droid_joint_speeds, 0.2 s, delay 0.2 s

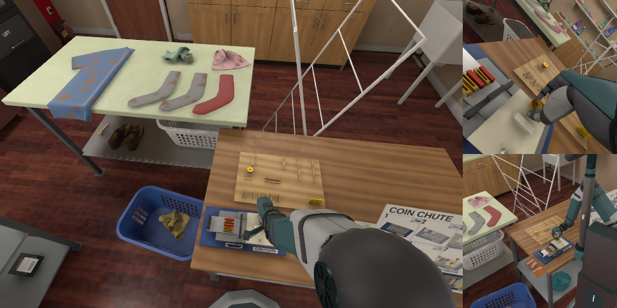R joints -86 39 126 -22 0, 78 486 69, 0 0 -100, 7 100 0, 16, tips 16 26 124, 15 68 125, 7 45 69. Torso joints 685. Base. Head 85 55. Camera -55 245 826, 5 57 -82, 100 -9 0

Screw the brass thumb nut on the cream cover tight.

[0.00, 0.00, 0.00, 0.00, 0.00, 0.95, -0.030, 0.031, 0.000, 0.027, -0.030, 0.001, 0.000, 0.000, 0.000, 0.000, 0.000, 0.000, 0.00, 0.00, 0.00]
